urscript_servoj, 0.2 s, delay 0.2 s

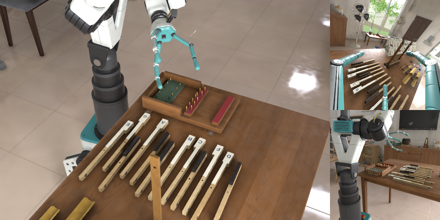R joints 151 11 -135 141 -90 106 78, 403 -300 1038, 47 -83 -30, -88 -48 -6, 144, tips 0 -78 200, 68 40 200, -68 40 200. Torso joints 244. Base. Camera 728 -1265 1764, -26 71 -66, 94 33 -2
servoj([2.6313, 0.1977, -2.3542, 2.4529, -1.5664, 1.8483, 1.3680])
rq_move(45)
set_thumb([0.000, -0.078, 0.200])
set_index([0.068, 0.040, 0.200])
set_middle([-0.068, 0.040, 0.200])
set_torso([0.244])
set_base([0.000, 0.000, 0.0000])

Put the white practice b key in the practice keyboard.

servoj([2.7137, 0.6276, -2.3649, 2.4165, -1.6694, 1.7461, 1.1340])
rq_move(94)
set_thumb([0.000, -0.060, 0.200])
set_index([0.053, 0.030, 0.200])
set_middle([-0.053, 0.030, 0.200])
set_base([0.000, 0.000, 0.0001])
